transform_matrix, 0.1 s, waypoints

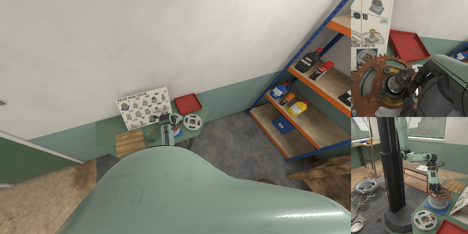R 548 -115 146, -6 6 -100, 68 -73 -9, 2, tips 23 40 130, 24 68 131, 8 53 77, -13 50 69. Base. Head -14 58. Camera 97 -17 993, 52 -13 -84, -24 -97 0
matrix: 0.731 0.680 -0.059 0.548 0.682 -0.728 0.061 -0.115 -0.001 -0.085 -0.996 0.146; gripper: 0.002; thumb: 0.023 0.040 0.130; index: 0.024 0.068 0.131; middle: 0.008 0.053 0.077; ring: -0.013 0.050 0.069
base: 0.000 0.000 0.000
head: -0.243 1.006

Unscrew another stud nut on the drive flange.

matrix: 0.950 0.312 -0.029 0.548 0.313 -0.946 0.083 -0.114 -0.001 -0.087 -0.996 0.147; gripper: 0.006; thumb: 0.023 0.037 0.130; index: 0.024 0.073 0.131; middle: 0.008 0.052 0.084; ring: -0.013 0.049 0.075
